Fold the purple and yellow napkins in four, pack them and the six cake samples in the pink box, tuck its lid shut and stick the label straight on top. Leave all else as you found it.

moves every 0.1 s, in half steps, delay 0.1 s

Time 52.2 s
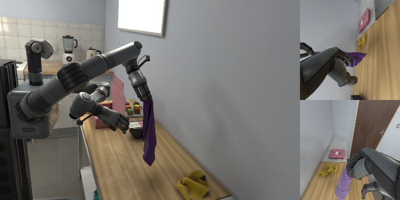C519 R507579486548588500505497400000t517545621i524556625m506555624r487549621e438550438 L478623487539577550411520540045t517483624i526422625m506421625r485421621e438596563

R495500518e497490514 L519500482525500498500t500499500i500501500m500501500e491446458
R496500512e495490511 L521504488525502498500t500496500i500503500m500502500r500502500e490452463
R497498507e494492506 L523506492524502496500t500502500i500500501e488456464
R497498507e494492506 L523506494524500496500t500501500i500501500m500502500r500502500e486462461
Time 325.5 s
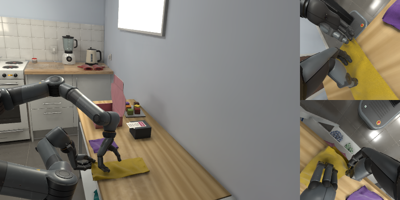C519 R444666472583535544469594483004t516536623i524556624m506557624r487557621e445621378 L471663474556583494572455553056t517489623i527418624m506417624r484417621e387584517

R500498500t500497500i500504500m500503500r500503500 Li500496501
Rm500503500r500503500
R500498500t500497500i500503500m500504500r500503500
R500498500t500496500i500504500m500504500r500504500
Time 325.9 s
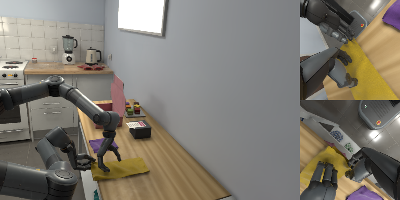C519 R444665472583535544469594483011t516533623i525560624m506560624r486560621e445621378 L471663474556583494572455553056t517489623i527418625m506417624r484417621e387584517

hold
R498498501t500495500i500505500m500505500r500505500
Rm500503500
R493500497t500495500i500505500m500504500r500505500 Li500495500
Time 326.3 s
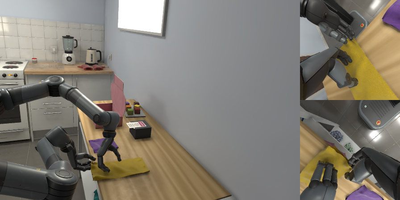C519 R444665472583535544469594483020t516529623i525565624m506565624r486565621e445621378 L471663474556583494572455553056t517489623i527418625m506417624r484417621e387584517

R489502495
R487502494t500496500i500504500m500504500r500504500
R486502493
R486504493t500497500i500503500m500504500r500503500
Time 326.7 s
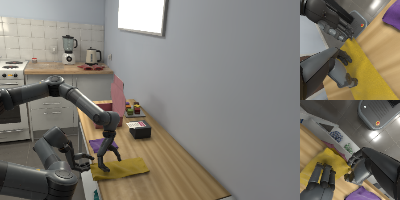C519 R442665471583535544469594483029t516524623i526570624m506569624r485570621e445622379 L471662474556583494572455553056t517489623i527418625m506417624r484417621e387584517

R487504492t500497500r500503500
R488504489t500496500i500503500m500503500r500503500
R489506483m500503500r500503500
R489508481t501496500i500504500m500504500r500503500
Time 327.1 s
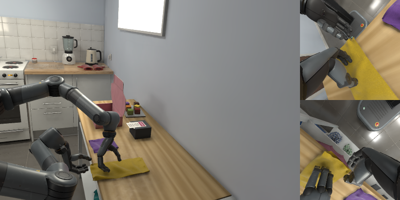C519 R439666469583535544469594483036t516521623i526573624m506573624r485573621e445622378 L471662474556583494572455553056t517489623i527418625m506417624r484417621e387584517

R491508479r500503500 Li501495500
R491508482t500496500i500504500m500504500r500504500
R492506484
R495504489 Li501494500
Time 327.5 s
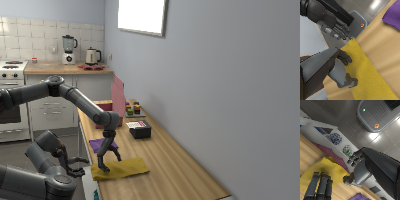C519 R436668464583535544469594483044t517517623i526577624m506577624r485577621e445623375 L471662474556583494572455553056t517489623i527418625m506417624r484417621e387584517

hold
hold
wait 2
R504504488502498499500t500498500i500502500m500502500r500502500
R509508474502498496500t500497500i500503500 L497506499
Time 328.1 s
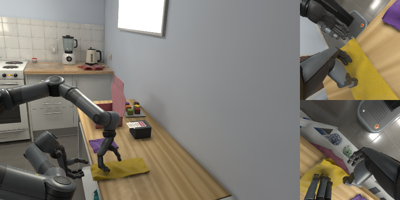C519 R436668463583535544469594483046t517516623i526578624m506578624r485578621e445624374 L471662474556583494572455553056t517489623i527417625m506417624r484417621e387584517

R514510467502498496500t500496500i500504500m500503500r500504500 L494506499
R514508467502498496500t500498500r500502500 L491506497e500494500
R512508468502498496500t500496500i500504500m500504500r500504500 L488506496e496488501
R513508470502498496500t500498500i500502500m500502500r500502500 L488506496e495494503
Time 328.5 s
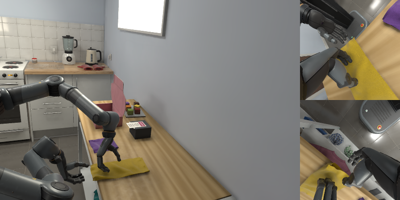C519 R438670457583532546472595484052t516512623i527581624m506581624r484582621e445623366 L470663474556583494572455553055t517489623i527418625m506417624r484417621e387584517

R513510470t500496500i500503500m500504500r500504500 L488504496
R514510471t500498500m500502500r500502500 L488504496i501492500
R514512471t500496500i500503500m500504500r500503500 L488504496
R516510473r500502500 L489504495i501491500
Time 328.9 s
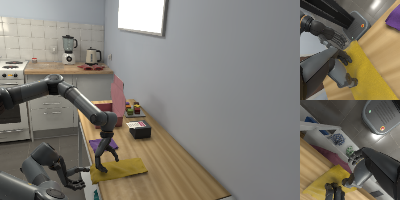C519 R441672451583530547474595485059t516509623i527584624m506585624r484585621e445622358 L468663473556583494572455553055t517489623i527419625m506417624r484417621e385582518

R509506484
hold
R500500500 L497506499
hold
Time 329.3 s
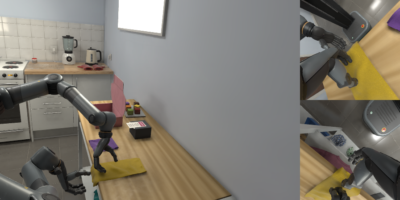C519 R443673447583530547474595485064t516507623i527586624m506587624r484587621e445621353 L467663472556583494572455553056t517489623i527418625m506417624r484417621e385582518

Li501491500
hold
hold
R502500499503494501500 L498496501t500501500i501490500r500499500
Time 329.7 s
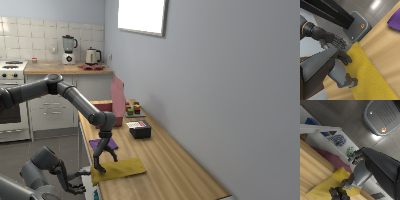C519 R443673447583530547474595485064t516507623i527586624m506587624r484587621e445621353 L467663472556583494572455553056t517489623i527418625m506417624r484417621e385582519

R503500498504490502500 L497486502i501489500m500499500
R504500495507490503500 L497480502
R504498495507492503500 L496478501501502497500t500502500i500501500m500498500r500498500
R502500496505492504500 L481482501507506493500i499506500m500499500
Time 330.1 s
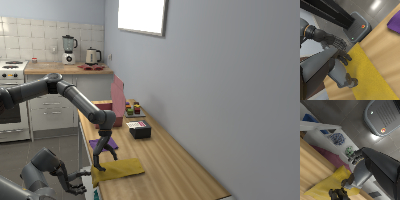C519 R444673447580530553473595486064t516507623i527586624m506587624r484587621e444620349 L466660473556583494572455553062t516490623i528408625m506416624r484417621e384581519

R503500498505490504500 L468488502513508487500i499507500m500499500
L461490502515510483500m500499500e463464517
R500498500503498501500 L458492502515510483500t500501500i500501500r500499500e462464516
L458492502513510484500m500499500
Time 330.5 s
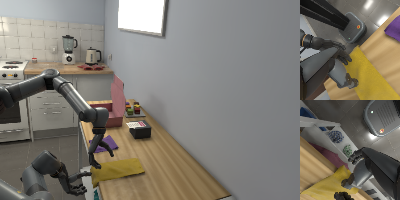C519 R444673446576530558472595488064t516507623i527586624m506587624r484587621e443618344 L461657473563578497570445545060t516491623i527414625m506415624r484415621e378576522

L458494502513510484500t500501500m500499500r500499500
L458504499516508480500
L455516494517506474500t500501500m500499500r500499500
L452522493516506473500
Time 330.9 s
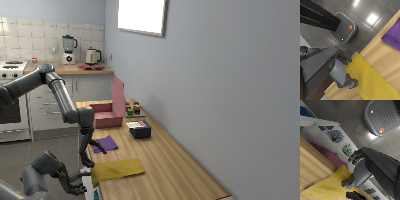C519 R444673446576529558472595489064t516507623i527586624m506587624r484587621e443618344 L452656473573569500564431534062t516492623i527414625m506414624r484414621e370571526

L452522493514506474500i500499500m500499500
L454522492514506474500e478520517
L457524493516504473500
L469534494514502474500t501501500
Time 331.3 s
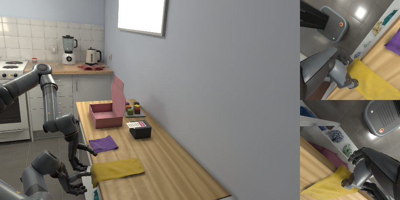C519 R444673446576529558472595489064t516507623i527586624m506587624r484587621e443618344 L442660472585553504550417522063t516493623i527413625m506413624r484413621e364573530

L483544497512498475500
L489550498512496475500
L491546497511498476500
L493528497504500485500
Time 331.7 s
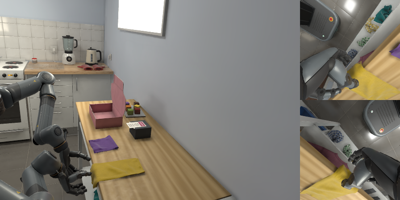C519 R444673446576529558472595489064t516507623i527586624m506587624r484587621e443618344 L437669472593535510534407513064t517493623i527413625m506413624r484413621e366586533

L497508499501500494500
hold
hold
hold
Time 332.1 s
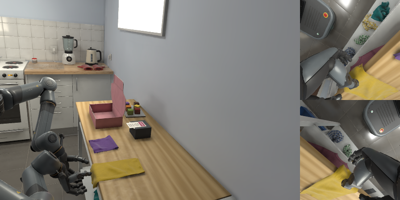C519 R444673446576529558472595489064t516507623i527586624m506587624r484587621e443618344 L436673471595529511527404510064t517493623i527413625m506413624r484413621e367592533

hold
R500502500
hold
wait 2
R506508506 L508508504
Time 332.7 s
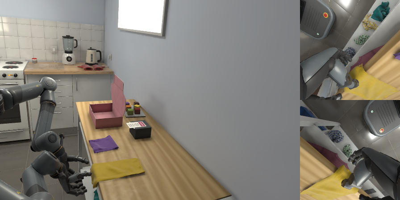C519 R444673446576529558472595489064t516507623i527586624m506587624r484587621e443618344 L436673471595529511528404510064t517493623i527413625m506413624r484413621e367591533

R512518511 L515514512
R516522513 L519518514
R516520513 L518516512
R517510511 L519510511
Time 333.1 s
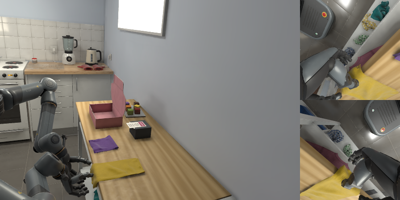C519 R446676448576529558472595489064t516507623i527586624m506587624r484587621e443620346 L439675473595529511528404510064t517493623i527413625m506413624r484413621e367593533

R520502508 L523502509
R523498509 L526498509
R523498509 L526498509
R523498509 L526498509
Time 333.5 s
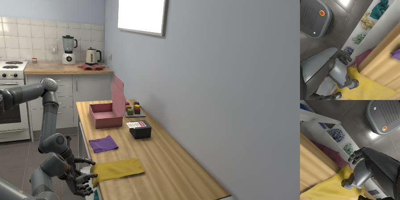C519 R451678450576529558472595489064t516507623i527586624m506587624r484587621e444620347 L444676476595529511528404510064t517493623i527413625m506413624r484413621e368593532

R522498507 L523498509
R512492504 L513494506
R504486502 L504488502
R500484500 L499484503
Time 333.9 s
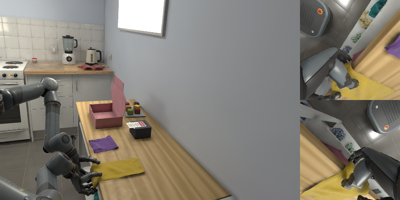C519 R455677452576529558472595489064t516507623i527586624m506587624r484587621e444618348 L448676477595529511528404511064t517493623i527413625m506413624r484413621e369592532

R499484498 L500484500
R497488499 L498490497
R494494499 L493494497
R493496497 L492496498
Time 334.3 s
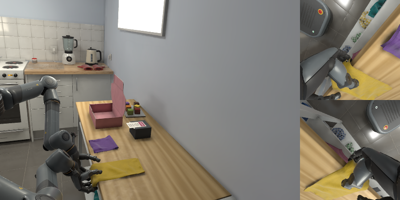C519 R455674452576529558472595489064t516507623i527586624m506587624r484587621e445617347 L448673477595529511528404511064t517493623i527413625m506413624r484413621e368590532

R493496497 L493496497
R493496497 L493496497
R493496497m500499500 L493494497e501492497
R493494497 L493494497
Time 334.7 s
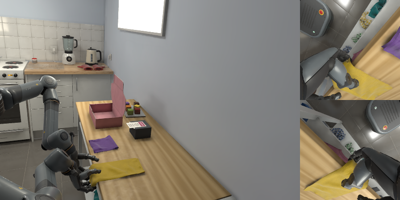C519 R453673451576529558472595489064t516507623i527586624m506587624r484587621e445616347 L447672477595529511528404511064t517493623i527413625m506413624r484413621e368589532

R496494498t500501500 L493494497i500501500
R496494498 L494494499
R494494499r500499500 L494494499t500499500m500501500
R494494499 L493494497
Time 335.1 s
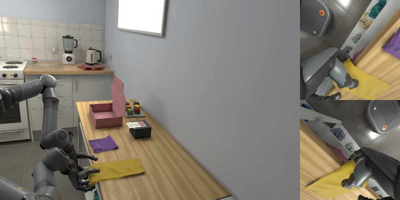C519 R452672451576529558472595489063t516507623i527586624m506587624r484587621e445616347 L445671476595529511528404511064t517493623i527414625m506413624r484413621e367588532

R496494498t500502500i500498500m500498500r500498500 L493494497t500498500i500502500m500502500r500502500
R496492498t501505500i500496500m500499500r501494500 L496494498t500495500m500501500r501506500
R496492498t500503500i500497500m500498500r500498500 L496492498t500497500m500502500r500502500
R496492498t500504500i500498500r500495500 L493492497t500496500i500502500m500501500r500505500
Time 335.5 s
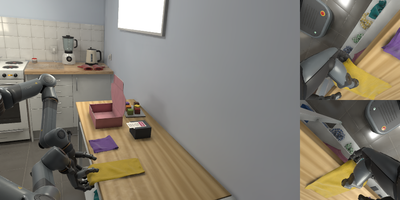C519 R451670450576529558472595489060t517509623i527585624m506585624r484584621e445615346 L444669476595529511528404511060t517491623i527415625m506415624r484415621e366587532

R497492499t500500501m500498500r500501500 L494494499t500492500i500505500m500503500r500504500
R497494499t500500501 L497496499t499500500i500501500m500501500r500499500
Rt500499500 Lm500501500r500498500
hold
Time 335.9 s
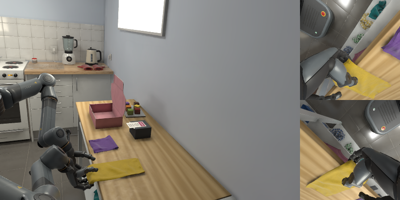C519 R450669450576529558472595489056t517511624i527583624m506584624r484582621e445615346 L443668476595529511528404511051t517485623i527419625m506417624r484420621e366586533

Lt500502500
Rt500502500i500498501m500497501r500498500 Lt500498500i500502500m500503500r500502500
Rt500503500m500499500r501494500 Lt500496500m500501500r500505500
Rt501509500i500495500m500498500 Lt500498500m500502500r500502500
Rt500502500i500499500r500497500 Lt500496500i500502500r500505500
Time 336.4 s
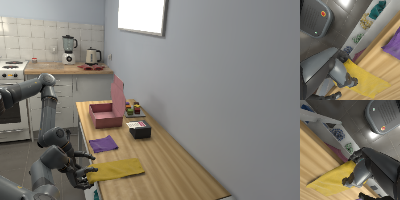C519 R450669450576529558472595489054t517512624i527582625m506582625r484581621e445615346 L443668475595529511528404511053t517487623i527418625m506418624r484419621e366586533

Rt500507499i500496499m500496499r500496500 Lt500498500i500503500m500503500r500501500
Rt500499500i500499500m500499500r500499500 Lt500497500i500502500m500501500r500504500
R500502500t500505500i500496500m500499500r500497500 L499502498t501492500i500505500m500503500r500503500
Rt500498500i500500501m500499500r500502500 Lt500499500i500501500m500501500r500501500
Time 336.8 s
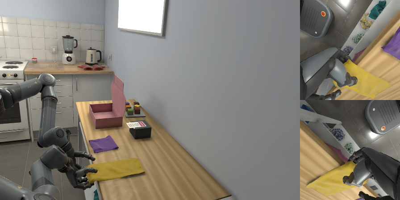C519 R450669450576529558472595489045t517518623i526578624m506579624r485576621e445615346 L443668475595529511528404511048t517484623i526421625m506420624r485422621e366586533

Rt500498500m500498500 Lt500502500m500502500r500498500
Rt500499500i500499500r500499500 Lt500502500i500501500m500502500r500500501
Rt500502500i500497499m500501500r500495500 Lt500498500i500502500m500501500r500504500
Rt500508499i500495499m500499500 L498500501t500492499i500505499
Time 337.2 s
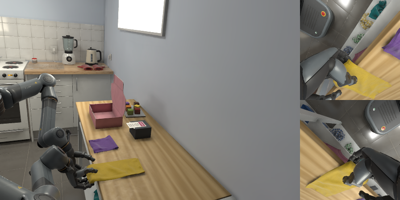C519 R450669450576529558472595489045t517516623i526578625m506578624r485577621e445615346 L443668475595529511528404511045t517483624i526423625m506422624r485423621e366586533

Rt500501500i500499500m500500501r500499500 Lt500499500i500501500r500502500
Rt500504500i500497500m500498500r500498500 Lm500502500r500498500
Rt500499500i500499500m500498500r500501500 Lt500501500i500501500r500499500
Ri500499500m500499500r500498500 Lt500499500i500501500m500501500r500503500
R499502498t500505500i500497500m500498500r500497500 Lt500492499i500505499m500501500
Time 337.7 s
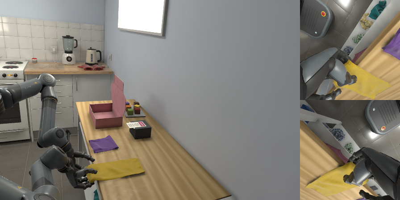C519 R450669450576529558472595489038t517521623i526573624m506577625r485572621e445615346 L443668475595529511528404511040t517481623i526425625m506424624r485425621e366586533

Rt500500501i500500501m500496500r500501500 Lt500500501i500500501r500502500
Rt500503500i500498500m500498500r500498500 Lt500495500i500503500m500502500r500503500
Rt500499500m500498500r500499500 Lt500501500i500501500r500501500
Rt500501500i500498500r500497500 Lt500499500m500501500r500502500
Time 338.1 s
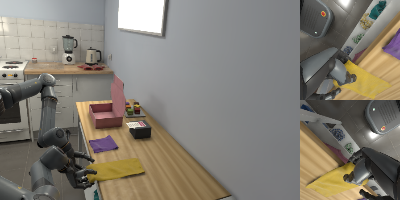C519 R450669450576529558472595489034t517523624i526572625m506574625r485571621e445615346 L443668475595529511528404511034t517477624i526428625m506425624r485430621e366586533

Rt500505499i500496499m500498499r500496500 L499502498t500495499i500504499m500502500r500503500
Rt500501500i500498500m500498500r500498500 Lt500499500i500501500r500502500
R500502500t500502500i500498500m500495500 Lt500499500i500502500m500505500r500501500
hold
R498500501t500504500i500498500m500499500r500497500 Lt500494499i500503500m500501500r500502500
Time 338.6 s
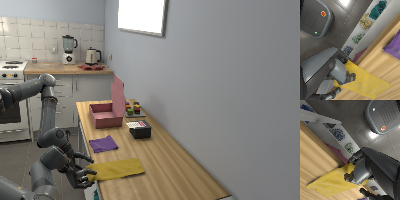C519 R450669450576529558472595489029t517525623i526569625m506572624r486568621e445615346 L443669475595529511528404511029t517474623i526431624m506428624r486432621e366587533

Rt501513497i499492498m500498499r500496500 Lt501485496i499508498m500502499
Rt500499500i500499500m500499500r500501500 Lt500499500i500500501m500501500
Rt500498500i500500501m500498500r500501500 Lt500497500i500502500m500503500r500503500
Rt500497501i500502501m500501501r500498500 L498500501t499507502i500498501r500499500
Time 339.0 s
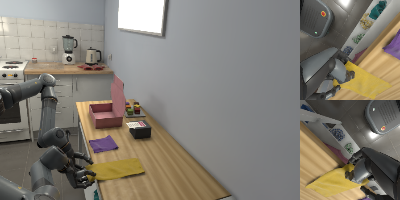C519 R450669450576529558472595489017t517533622i525564624m506569624r486565621e445615346 L443669475595529511528404511015t517465621i525436623m506431624r486434621e366587533

Rt500505499i500497499m500499500 Lt500499500i500502499m500501500r500503500
Rt501511498i499493498m500498499r500496500 Lt500504501i500499500m500501500r500499500
Rt500500501i500499500m500497500r500499500 Lt500501501i500501501m500502501r500501500
R499502498t500498501m500499500r500498500 L500502500t500501500i500499500m500500501r500503500
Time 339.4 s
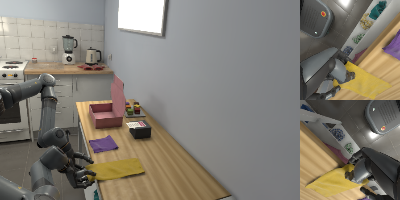C519 R450669450576529558472595489016t517533622i525563624m506568624r486563621e445615346 L443669475595529511528404511019t517469623i525435624m506433624r486436621e366587533

Rt500503499i500498500m500498500r500497500 Lt501492498i500504499m500502499
Rt501512496i499493498m500496499 Lt500499500i500501500m500501500r500502500
Rt499499500i500499500m500498500r500501500 Lt500495499i500504500m500503499r500503500
Rt499497501m500501500r500499500 Lt499503501i500499501m500501500r500499500
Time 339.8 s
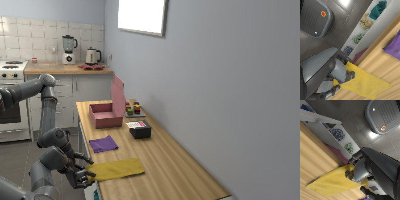C519 R450670450576529558472595489010t518537622i525560624m506565624r486561621e445615346 L443669475595529511528404511015t517467622i525437624m506435624r486438621e366587533

Rt500501500i500499500m500499500r500498500 L499500498t500499500i500501500r500502500
Rt501510497i500494498m500497499 Lt501492498i500505498m500503499r500502500
Rm500497499 Lt500501500i500501500m500500501r500501500
Rt501509497i500495498m500497499r500499500 Lt500495499i500504499m500502500r500502500
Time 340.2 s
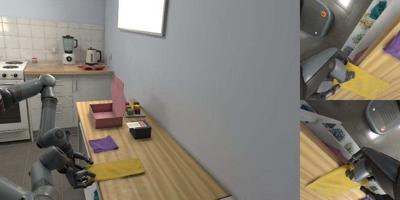C519 R450670450576529558472595489006t517539621i525558623m506563624r486559621e445615346 L442669475595529511528404511013t517466623i525438624m506436624r486439621e366587533

Rt501509497i500494498m500497499r500499500 Lt499504502i500498502r500499500
R499502498 L498500501t500500501i500499500r500502500
Rr500499500 Lt501492498i500505499m500504499r500503500
Rt501511496i499492498m500497500r500499500 Lt502481493i499511496m500507498r500504500
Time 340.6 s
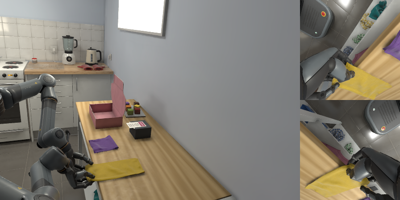C519 R450670450576529558472595489000t518543620i524558623m506561623r486558621e445616346 L442669475595529511528404511011t517465623i525439624m506438624r486441621e366587533

Rt502517493i499488496m500495499 L500502500t503478490i499513495m500507497
R499502498t503519491i499487495m500494498r500499500 Lt499506502i500497501m500502501r500502500
R499504498t503521489i499485494m500493497r500498500 L497504499t500509503i500496501m500502502r500506500
Rt503522489i499484494
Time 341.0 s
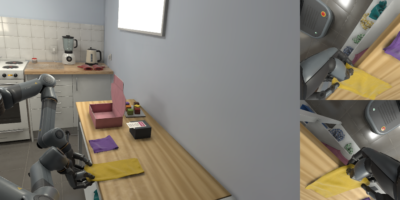C519 R450670450576529558472595489000t517543621i524557624m506560624r487557621e444616346 L442669475595529511528404511000t517458621i524443624m506443623r487444621e366587533

Lm500504501r501506500
Rm500492497r500499500 Li500498501m500505500r500505500
Rt504522489i499484493r500498500 Lm500506499
Rt504523489i499483493m500492497 L500500500m500506499
